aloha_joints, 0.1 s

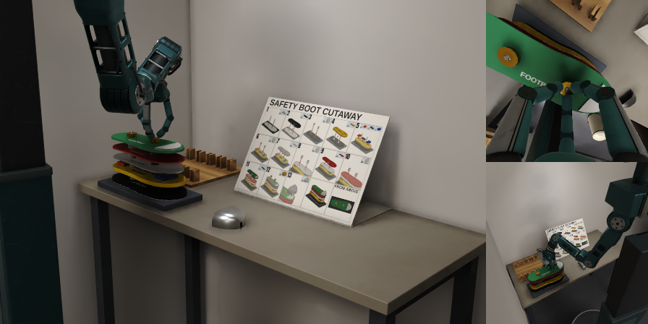R joints -39 14 99 35 -92 124, 348 301 248, 1 0 -100, 23 -97 1, 15, tips 0 -16 153, 14 8 152, -13 8 152. Torso joints 839. Base. Camera -418 -1321 662, 53 80 -27, 84 -55 0
[-0.688, 0.236, 1.732, 0.609, -1.609, 2.160, 0.10, 0.000, -0.016, 0.153, 0.014, 0.008, 0.152, -0.013, 0.008, 0.152, 0.839, 0.000, 0.000, 0.000]

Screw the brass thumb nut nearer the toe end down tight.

[-0.763, 0.152, 1.821, 0.310, -1.353, 2.676, 0.11, 0.000, -0.016, 0.153, 0.013, 0.008, 0.152, -0.014, 0.008, 0.153, 0.838, 0.000, 0.000, 0.000]
